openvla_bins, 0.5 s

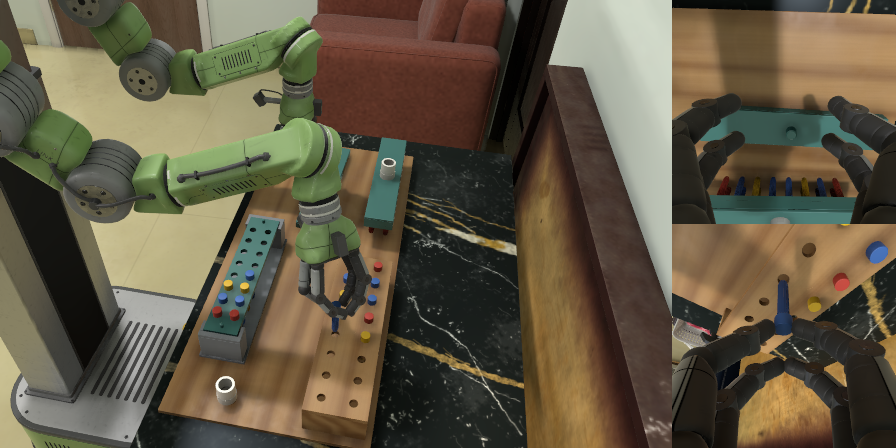R 7 127 928, 18 92 36, 87 -32 38, 11, tips 18 -14 146, 18 14 146, -18 6 144, -18 -6 144. L -81 -154 1288, -4 73 69, 18 -67 72, 71, tips 18 43 146, 18 -43 146, -18 -43 146, -18 43 146. Base. Camera 1597, 4 -73 -69

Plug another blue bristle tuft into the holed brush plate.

63 91 152 128 128 128 0 128 128 128 128 128 128 128 128 128 128 128 128 128 128 128 128 128 128 143 128 128 128 128 128 128 128 128 128 128 128 128 128 128 128
